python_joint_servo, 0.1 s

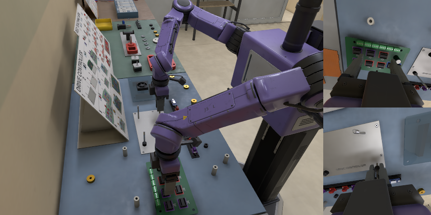R joints 116 50 58 116 -55 -86 91, 446 -186 42, 0 0 -100, -10 -100 0, 15. L joints 135 13 23 91 -15 -62 40, 545 172 66, 0 0 -100, -10 -99 0, 78. Torso joints 657. Base. Camera 707 562 696, -26 -72 -64, -95 32 3
right.servo_j([2.023, 0.864, 1.006, 2.033, -0.963, -1.497, 1.593])
right.gripper.move(0.015)
left.servo_j([2.358, 0.222, 0.410, 1.591, -0.261, -1.083, 0.701])
left.gripper.move(0.078)
torso.move(0.657)
base.move(0.000, 0.000, 0.000)

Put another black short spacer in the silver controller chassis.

right.servo_j([1.967, 0.860, 0.999, 2.030, -1.039, -1.449, 1.592])
right.gripper.move(0.000)
left.servo_j([2.357, 0.221, 0.409, 1.592, -0.262, -1.081, 0.700])
